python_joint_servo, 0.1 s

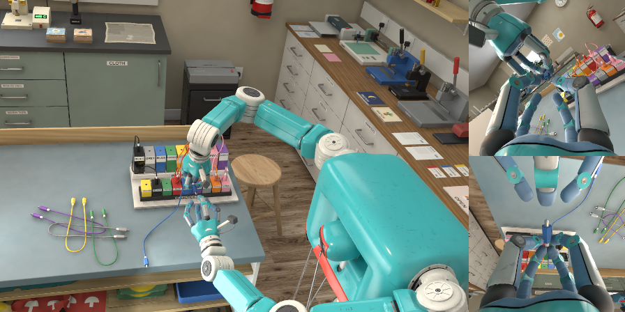R joints 75 71 -60 109 88 -107 93, 435 -353 241, 1 -26 -97, 76 -62 18, 9, tips 0 -14 122, 14 0 122, 0 8 120, -8 0 120. L joints 69 -2 -80 57 -134 -31 -68, 428 -280 219, 8 -96 25, -100 -8 0, 29, tips 0 21 123, 22 0 123, 0 -22 123, -22 0 123. Torso joints 512. Base. Camera 688 744 1123, -26 -78 -56, -96 24 12
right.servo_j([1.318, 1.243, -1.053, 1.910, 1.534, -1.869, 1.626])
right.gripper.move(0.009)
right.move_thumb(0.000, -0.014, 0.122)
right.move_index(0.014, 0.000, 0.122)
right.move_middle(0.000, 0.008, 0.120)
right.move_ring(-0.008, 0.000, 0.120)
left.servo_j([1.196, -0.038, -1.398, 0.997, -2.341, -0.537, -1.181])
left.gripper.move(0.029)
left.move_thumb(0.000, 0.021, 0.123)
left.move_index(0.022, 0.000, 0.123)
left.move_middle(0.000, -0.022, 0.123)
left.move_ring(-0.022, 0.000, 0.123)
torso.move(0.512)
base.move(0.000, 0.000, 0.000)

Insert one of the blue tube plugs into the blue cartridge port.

right.servo_j([1.334, 1.246, -1.072, 1.913, 1.544, -1.856, 1.630])
right.gripper.move(0.000)
right.move_thumb(0.000, -0.006, 0.118)
right.move_index(0.000, 0.000, 0.115)
right.move_middle(0.000, 0.000, 0.115)
right.move_ring(0.000, 0.000, 0.115)
left.servo_j([1.197, -0.037, -1.398, 0.997, -2.341, -0.539, -1.179])
left.move_middle(0.000, -0.021, 0.123)
torso.move(0.510)
